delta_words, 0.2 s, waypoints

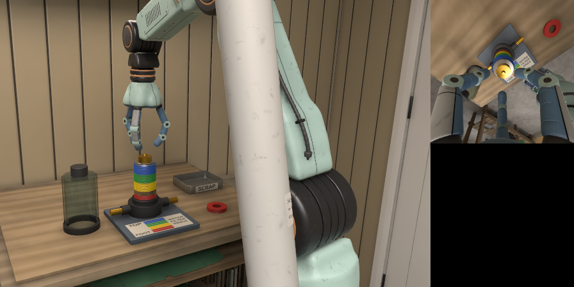R -170 244 966, 0 100 0, 78 0 -63, 50, tips 0 -33 146, 29 16 147, -29 17 146. Base. Camera 1275, 1 24 97, 100 -4 0

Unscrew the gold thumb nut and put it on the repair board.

R right 2 down 6 away 1 cw 5 open 1t500500500i500500500m500500500 B500500500
